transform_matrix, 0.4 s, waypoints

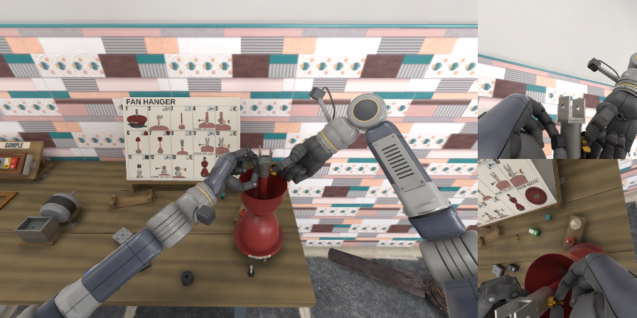R 524 -77 1043, -40 85 -34, 60 -4 -80, 1, tips 16 35 106, 18 57 108, 7 45 65, -10 42 58, -21 41 53. L 539 -47 1044, 37 -87 -32, -67 -2 -74, 5, tips 18 -32 107, 18 -59 108, 6 -45 63, -10 -43 56, -22 -42 51. Base. Head 0 36. Camera 122 0 1379, 81 0 -59, 0 -100 0
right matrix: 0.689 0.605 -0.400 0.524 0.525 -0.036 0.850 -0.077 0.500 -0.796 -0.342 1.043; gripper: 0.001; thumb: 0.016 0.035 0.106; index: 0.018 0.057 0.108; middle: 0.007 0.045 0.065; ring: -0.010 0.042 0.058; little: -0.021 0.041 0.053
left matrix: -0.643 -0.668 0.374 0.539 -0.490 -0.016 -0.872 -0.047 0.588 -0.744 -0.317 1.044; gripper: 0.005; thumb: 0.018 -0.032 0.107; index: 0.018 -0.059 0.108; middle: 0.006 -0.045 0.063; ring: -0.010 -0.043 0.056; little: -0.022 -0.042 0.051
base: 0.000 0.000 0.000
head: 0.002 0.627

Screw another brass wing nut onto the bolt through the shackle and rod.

right matrix: 0.689 0.603 -0.403 0.523 0.527 -0.034 0.849 -0.077 0.498 -0.797 -0.341 1.043; gripper: 0.000; thumb: 0.019 0.041 0.103; index: 0.019 0.051 0.105; middle: 0.007 0.045 0.063; ring: -0.011 0.043 0.057; little: -0.021 0.041 0.051
left matrix: -0.642 -0.669 0.374 0.539 -0.490 -0.016 -0.871 -0.049 0.589 -0.743 -0.317 1.043; gripper: 0.000; thumb: 0.018 -0.044 0.101; index: 0.021 -0.045 0.099; middle: 0.006 -0.045 0.062
